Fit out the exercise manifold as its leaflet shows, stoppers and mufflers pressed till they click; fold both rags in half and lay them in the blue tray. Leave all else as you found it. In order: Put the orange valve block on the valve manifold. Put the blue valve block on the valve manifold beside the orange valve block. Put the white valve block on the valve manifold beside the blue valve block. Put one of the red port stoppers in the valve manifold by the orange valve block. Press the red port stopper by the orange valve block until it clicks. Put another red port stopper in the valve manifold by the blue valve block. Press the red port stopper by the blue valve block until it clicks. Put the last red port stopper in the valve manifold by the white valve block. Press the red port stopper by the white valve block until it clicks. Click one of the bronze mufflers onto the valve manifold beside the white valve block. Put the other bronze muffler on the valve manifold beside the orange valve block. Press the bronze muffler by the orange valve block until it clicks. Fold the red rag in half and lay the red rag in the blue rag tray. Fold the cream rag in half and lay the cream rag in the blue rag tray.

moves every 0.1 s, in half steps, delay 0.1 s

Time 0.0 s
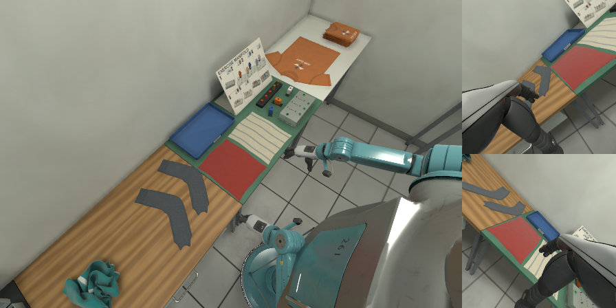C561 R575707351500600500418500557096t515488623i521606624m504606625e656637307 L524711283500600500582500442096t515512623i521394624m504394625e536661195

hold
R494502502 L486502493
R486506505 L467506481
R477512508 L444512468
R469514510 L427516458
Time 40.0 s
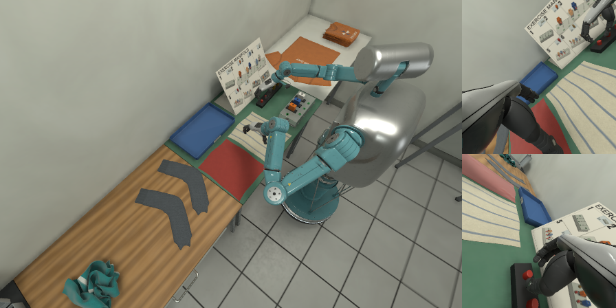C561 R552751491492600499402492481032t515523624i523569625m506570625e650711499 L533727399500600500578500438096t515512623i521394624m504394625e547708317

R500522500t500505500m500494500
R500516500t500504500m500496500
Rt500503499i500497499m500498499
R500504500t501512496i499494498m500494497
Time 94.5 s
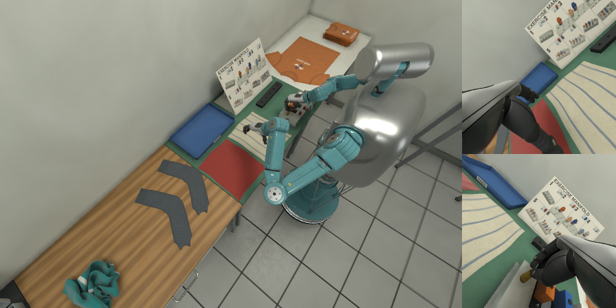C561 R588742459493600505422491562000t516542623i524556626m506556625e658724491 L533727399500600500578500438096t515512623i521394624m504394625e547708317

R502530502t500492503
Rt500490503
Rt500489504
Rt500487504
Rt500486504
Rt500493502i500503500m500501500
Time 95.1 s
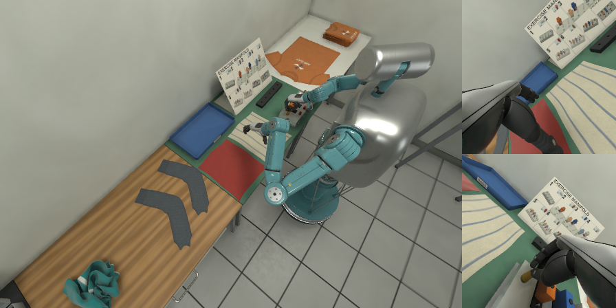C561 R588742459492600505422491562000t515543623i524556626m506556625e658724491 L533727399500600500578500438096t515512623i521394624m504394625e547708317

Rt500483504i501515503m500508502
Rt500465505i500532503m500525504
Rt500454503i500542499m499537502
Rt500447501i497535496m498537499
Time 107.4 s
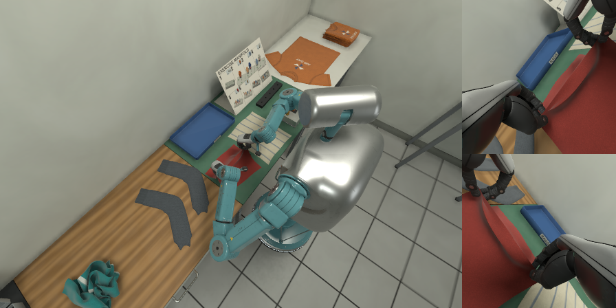C561 R518747395503600505412500547000t516539623i521554625m504553625e578706443 L485747356496600497561500421001t516460623i521443624m504444624e495716267

R498428522502500506500 L496428520506498502500
R496418526501500508500e498456524 L496418524508498503500
R491414535501498508500 L491416533508500505500
R486424547503498508500 L485426545508500505500
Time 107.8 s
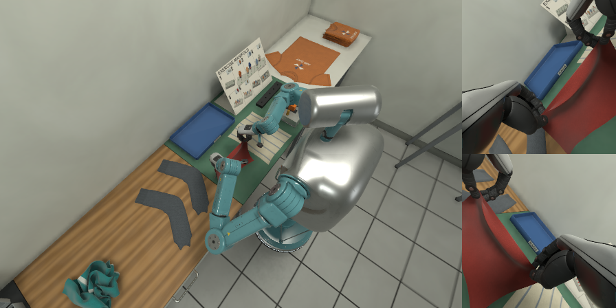C561 R517731400497600506412495546000t516539623i521554624m504553625e578700447 L484732360494600502562505422001t516460623i521443624m504444624e491715273

R477452564503498510500 L475452564510500505500
R466480582503500510500 L466478580510498505500
R459502589503500510500 L461502587510498505500
R457516591501498510500e548496528 L459516589510500505500
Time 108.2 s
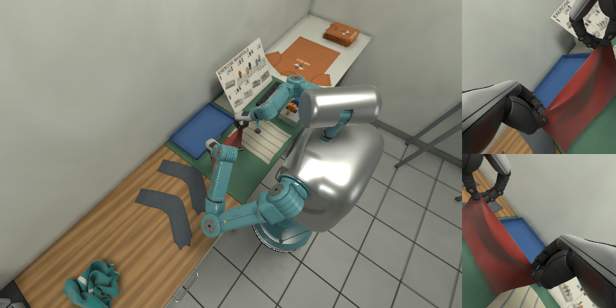C561 R511723415490599508412488546000t516539623i521554624m504553625e583693454 L478723375491599508562512423001t516460623i521443624m504444624e486715289

R457524589501498510500e544500523 L457524587510500505500
R455526587503498510500e535506515 L456530583512498505500
R456534577505500512500e524512506 L454534573512498507500
R455538565505500512500 L455540563511500509500
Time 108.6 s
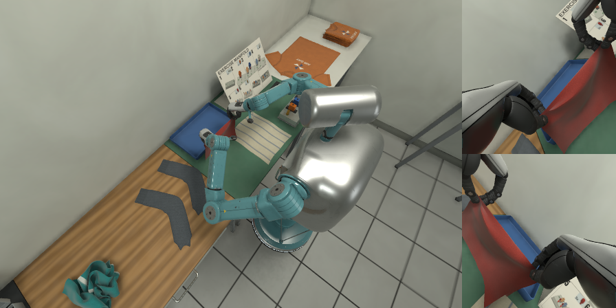C561 R502727434483598510412481544000t516539623i521554624m504553625e592693459 L469728394488598515562519424001t516460623i521443624m504444624e487717301

R454544555505500512500 L454546551511500509500
R454550547505500514500 L453550543511500509500
R455554541507498515500 L453552539513500511500e512512507
R453554539507498515500 L453552537513500511500
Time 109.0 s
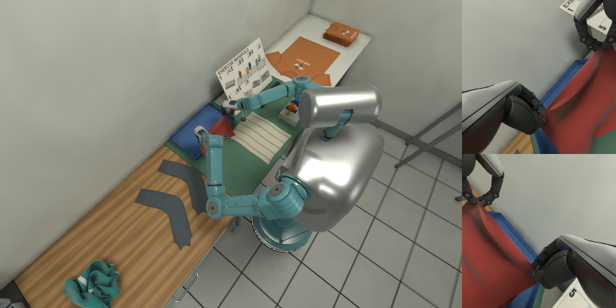C561 R492737445475596513415471543000t516539623i521554624m504553625e593697457 L459737405482596522561528426001t516460622i521443624m504444624e489720306

R453550535507500515500 L453550533513500511500
R457546533507500513500 L455546533511500511500
R457542533507500513500 L455542533511500511500
R457540533507500515500e476520476 L455538533511500509500
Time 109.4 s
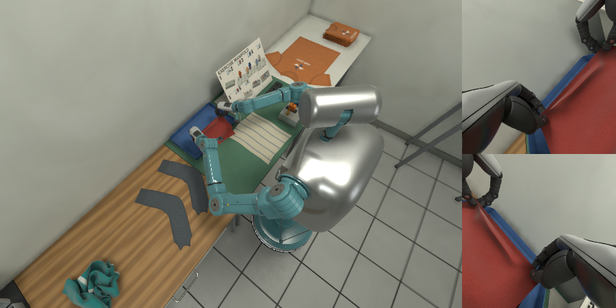C561 R482746453466592518417462541000t516539623i521554624m504553625e590703453 L449746413475592529559538429001t516460622i521443624m504444624e492722310

R460538531505500512500 L458536529510500507500
R460534531503500508500 L460534527508500507500
R462532529 L462532527
R464530527502500504500 L464530527504500502500
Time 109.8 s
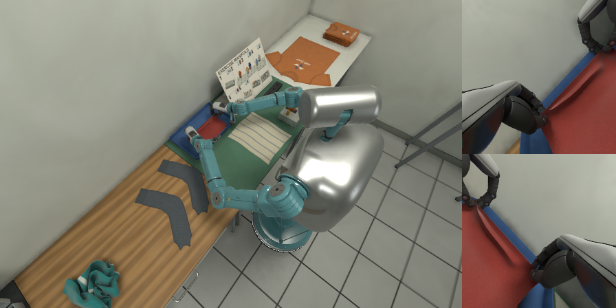C561 R473753460460589520420455540000t516539623i521554624m504553625e584706448 L440753420471589535557545431001t516460622i521443624m504444624e493722317

R468524524 L468526522
R477522516 L475520516502500502500
R487512509502500500500 L485512509
R496504502
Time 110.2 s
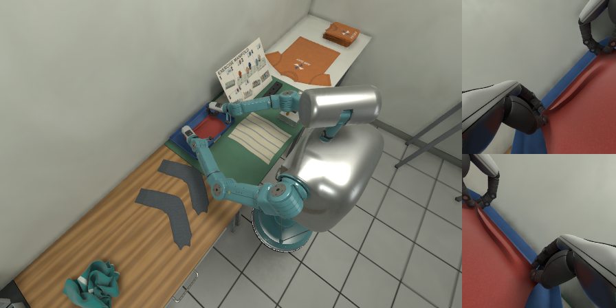C561 R467758465458589521421453540000t516539623i521554624m504553625e577707442 L434758424470588536556547432001t516460622i521443624m504444624e494718325

hold
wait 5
Rt500504499i500497499m500498499 Lt500496499i500502499
R498500502t500496501i500506501m500507501 Lt500505501i500495501m500494501
Rt500482502i500518501m500520501 L498500502t499519502i500484501m500482501
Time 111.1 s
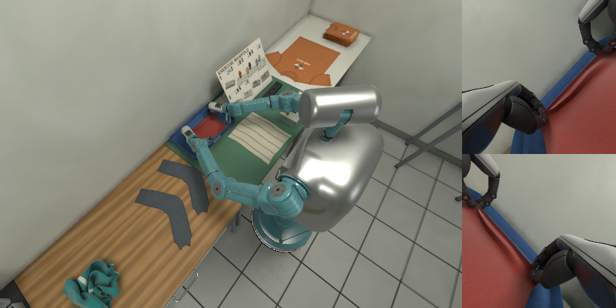C561 R467758465458588522421453540000t516540623i521554625m504553625e576707441 L434758424470588536556547432001t516460622i521443624m504444624e494718326

Rt500475502i500525501m500524501 Lt499526502i500478501m500477501
Rm500519500
Rm500511500 Lt500512500
R500500500t500493500 Lt500507500
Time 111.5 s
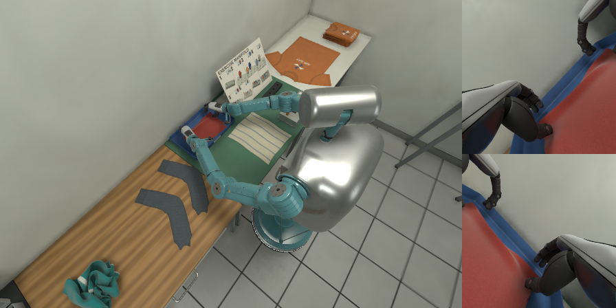C561 R466758465458588522421453540041t516520625i521576626m504575626e576707441 L434758425470588536556547432042t515480624i521423625m504423626e494718326

Rt500494500m500502500 Lt500506500
Lt500506500
Rt499494500 Lt501506500
Lt501506500
R498500502 L498502502t501506500
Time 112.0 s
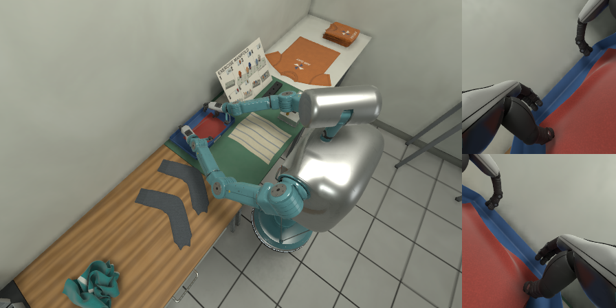C561 R466758465458588522421453540050t515515624i521580626m504580626e576707441 L434758425470588536556547432049t515485624i521420625m504421626e494718326

R496500504t499495500 L496500504
R494498504 L496498504t500506500
R494496504 L496496504
R494496504t500498500 L496496506t500503501
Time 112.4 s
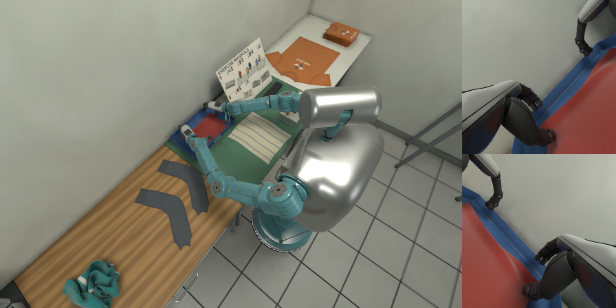C561 R466757466459588522421453540053t515511624i521580626m504580626e575706440 L433757425470588536556547432053t516489624i521420625m504421626e494717327

R494492504 L496492506t500501501
R496488502t500502500 L498488504t500499501
R496478502t500503500 L498480504t500497500
R498460502498500498500 L498460502498500498500t500496500
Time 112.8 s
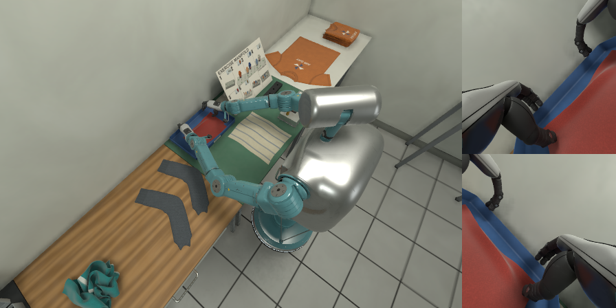C561 R465755466459588522421453540054t515511624i521580626m504580626e574705440 L433755426470588536556547432055t515490625i521420625m504421626e493716328

R502440500496500494500 L502440500494500496500
R513420493497500492500t500501500e515446543 L513420493490500495500
R531414484495500488500 L531414486488502493500e470474474
R563438469493502485500 L560436470487502491500e477492462
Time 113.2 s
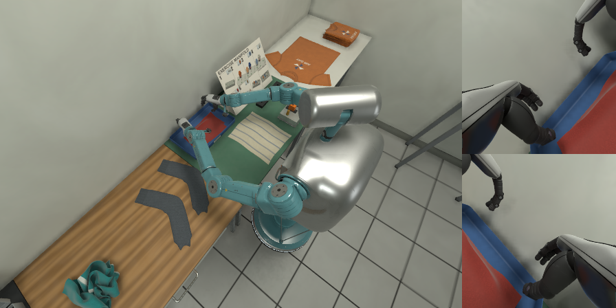C561 R466741465462590520419457541052t515513624i521580626m504580626e575698446 L434741425473591532557542430051t516487625i521420625m504421626e489712326

R586466456493502483500 L583464460487500491500e491512457
R596484451495500486500 L596484453487500491500e499522456
R600490451495500488500 L600490451489500491500e503520462
R602496452493502485500 L600494453489500491500
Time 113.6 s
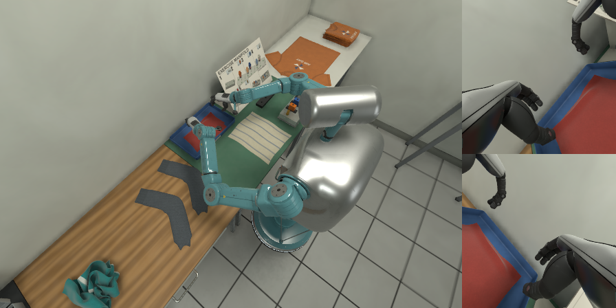C561 R484734456472594517416467543052t515513624i521580626m504580626e588692457 L452734416478595524559532426051t516487625i521420625m504420626e486713318

R602494456493502485500 L602496458487500491500
R603498464493502485500 L605500464487502491500
R606502472495502486500e568488523 L608502474486502493500
R610506482495500486500e575484520 L609504486487500491500
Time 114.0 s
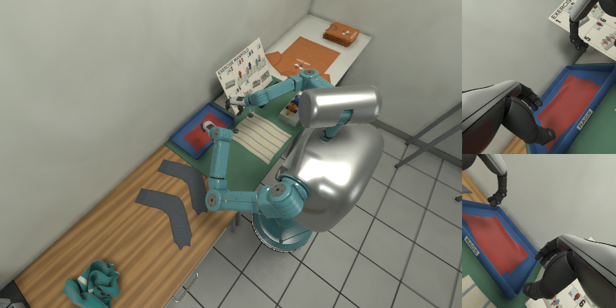C561 R507733448481597513414477545052t515513624i521580626m504580626e601691463 L474733408484597516560523423051t516487625i521420625m504420626e488717313

R611508492493500485500e583484516 L611508496487500491500
R610510500493502487500e589484513 L612510504489500491500
R610514506493502487500 L614512511488500493500
R610514508495502486500 L611510512488500493500
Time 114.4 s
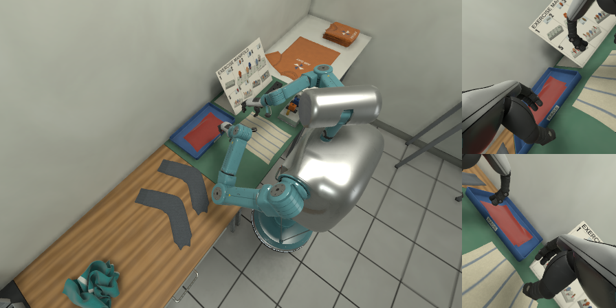C561 R531735446490599510412487546052t515513624i521580626m504580626e619688466 L498735406489599508561513422051t516487625i521420625m504420626e494721320

R608512506495502486500 L607510512488500493500
R602512506495502488500 L600510510488502493500e544504553
R588510507495500490500 L588510509490502493500e541502545
R564508505497500492500 L564506507492500493500
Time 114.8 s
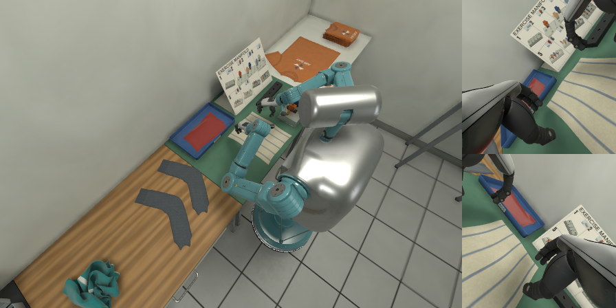C561 R553737447499600506412496547052t515513624i521580626m504580626e639683465 L520737408494600500561504421051t516487625i521420625m504420626e504723332

R540506503496500494500 L540504505
L518504501
R504500500 L504502500
hold
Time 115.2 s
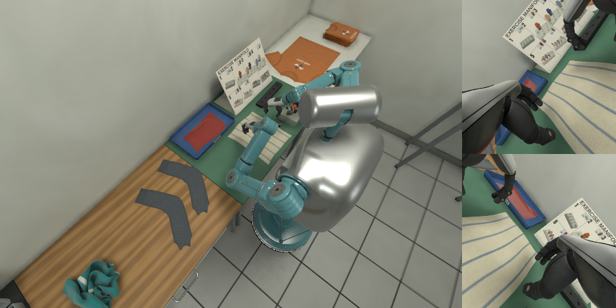C561 R560738448502600504412500547052t515513624i521580626m504580626e649680463 L528738409496600497561500421051t516487625i521420625m504420626e509724337

hold
L500500500
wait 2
L479500512506502502500
L456500529512504507500
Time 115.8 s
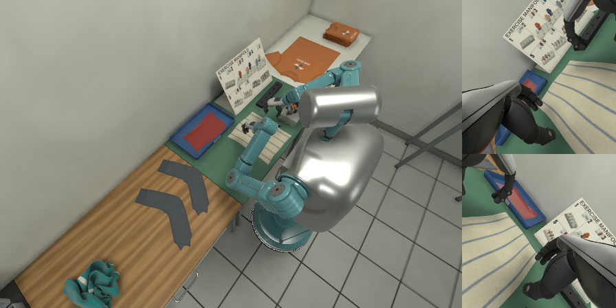C561 R561738448502600504412500547052t515513624i521580626m504580626e649680463 L527738410496600498561501421051t516487625i521420625m504420626e509724337

L435500543517504509500
L420500552521504512500
L411500557525506514500e463486479
L409500559527506516500e465484479
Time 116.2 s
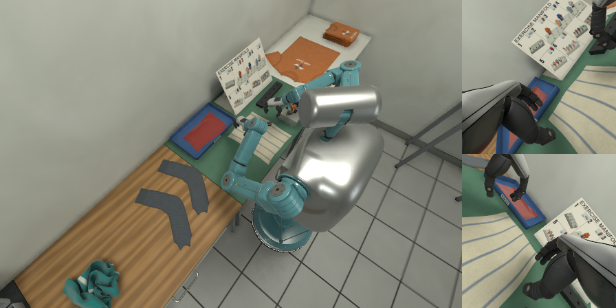C561 R561738448502600504412500547052t515513624i521580626m504580626e649680462 L512738420489599511558515420051t516487625i521420625m504420626e504722334

L409502561527506514500
L409500561527508514500
L407502559527508514500
L407502557525506514500
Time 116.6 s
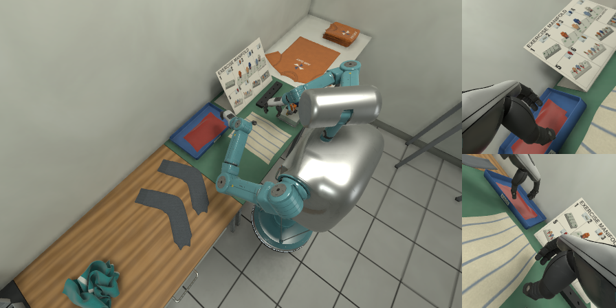C561 R561738448502600504412500547052t515513624i521580626m504580626e649680463 L493738433480593529551536422051t516487625i521420625m504420626e498719331

L418510552525506514500e494490506
L432518547523504512500e499494508
L443530538514502507500
L453540533506502504500
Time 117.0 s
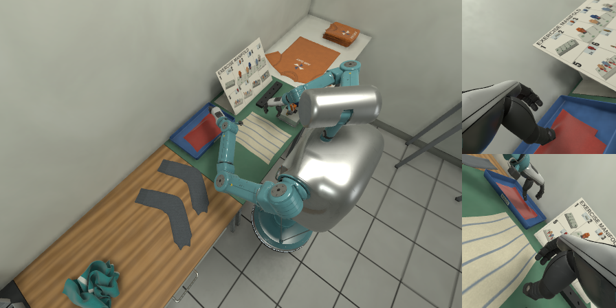C561 R561738448502600504412500547052t515513624i521580626m504580626e649680463 L476740444473586544545551427051t516487625i521420625m504420626e497717332

L460548525
L466554522
L475550518
L479540514
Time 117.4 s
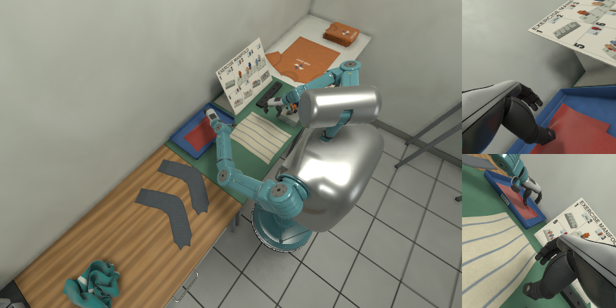C561 R561738448502600504412500547052t515513624i521580626m504580626e649680463 L468751450472585545544553427051t516487625i521420625m504420626e500716337

L487530507
L496522504
L498514506
L491506511e502482520
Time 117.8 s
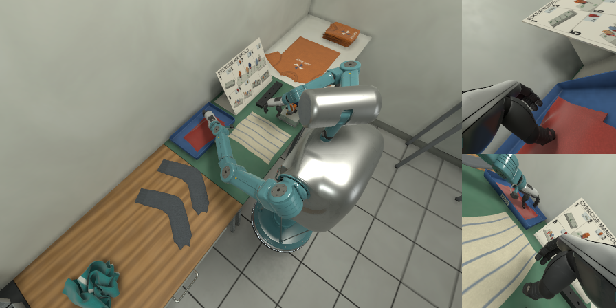C561 R561738448502600504412500547052t515513624i521580626m504580626e649680463 L465757452472585545544553427051t516487625i521420625m504420626e504716342

L489502515
L489502517
L489500517t500500499
L489500515
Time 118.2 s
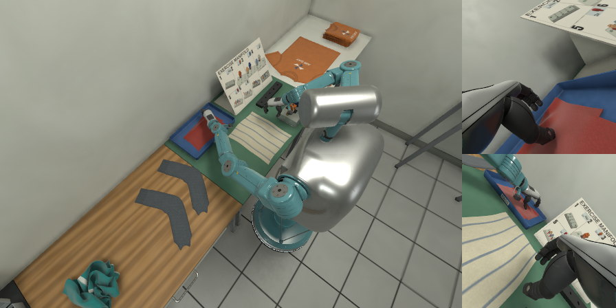C561 R561738448502600504412500547052t515513624i521580626m504580626e649680462 L463757455472585545544553427050t515486625i521420625m504420626e505712347

Lt499501499
hold
hold
Lt500500501
Rt500498500i500503500m500503500
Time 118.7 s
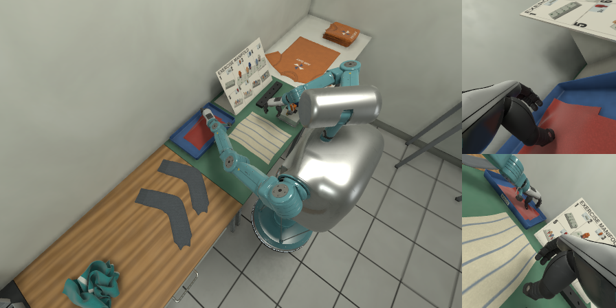C561 R561738448502600504412500547052t515513624i521580626m504580626e649680463 L462757456472585545544553427051t515487624i521420625m504420626e507709351

Rt500494500i500507500m500507500 L502500494e485502487
Ri500506500 L509500487e476510474
L511502483
L513498485
